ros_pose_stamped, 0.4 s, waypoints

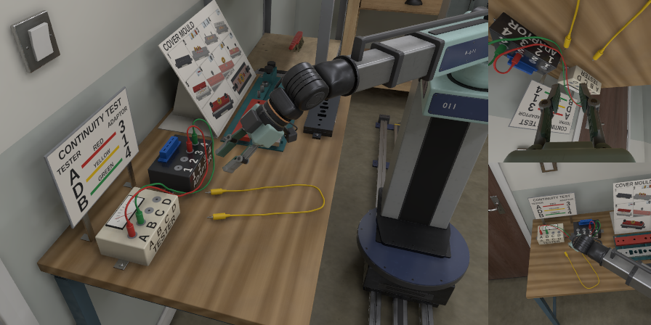R 613 -562 133, 26 -64 -73, 72 63 -30, 34. Base. Camera 1261 -314 661, -75 -24 -61, -30 95 -1
pose: {position: {x: 0.6131, y: -0.5624, z: 0.1326}, orientation: {x: 0.337, y: 0.866, z: -0.270, w: 0.253}}
gripper: {position: 0.0340}
base: {forward: 0.0000, left: 0.0000, turn_left: 0.000}

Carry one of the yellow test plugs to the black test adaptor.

pose: {position: {x: 0.5774, y: -0.5733, z: 0.0829}, orientation: {x: 0.495, y: 0.785, z: -0.200, w: 0.315}}
